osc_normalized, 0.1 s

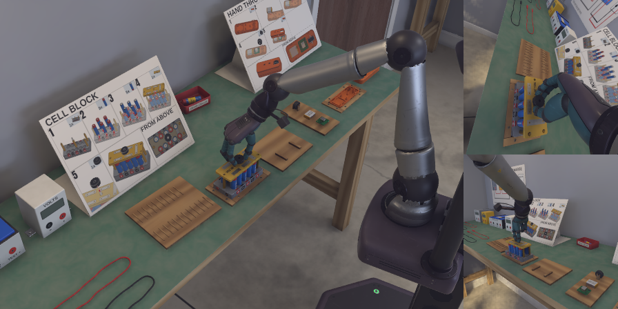R 536 74 97, -1 0 -100, 65 76 -1, 22, tips 14 28 124, 24 65 125, 6 65 125, -10 42 57, -22 41 51. Base. Camera 24 1193 1235, 32 -67 -68, -89 -45 2

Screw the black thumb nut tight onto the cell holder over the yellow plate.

[0.000, 0.000, 0.000, 0.002, -0.002, -0.196, 0.85, 0.000, 0.000, 0.000, 0.000, 0.000, 0.000, 0.000, 0.000, 0.000, -0.001, 0.007, -0.006, -0.003, 0.008, -0.008, 0.000, 0.000, 0.000]
